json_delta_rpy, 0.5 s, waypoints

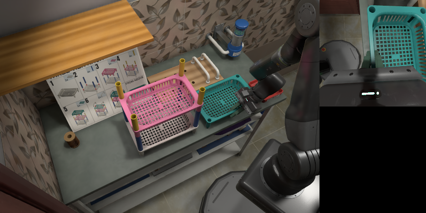R 358 -121 51, 33 43 -84, 91 -38 16, 10. Camera 189 515 1000, 38 -40 -83, -74 -67 -2

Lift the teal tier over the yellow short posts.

{"arm": {"position": {"x": -16.3, "y": 1.2, "z": 187.3}, "rotation": {"roll": 4.3, "pitch": 0.0, "yaw": 4.4}, "grip": 0.01}}
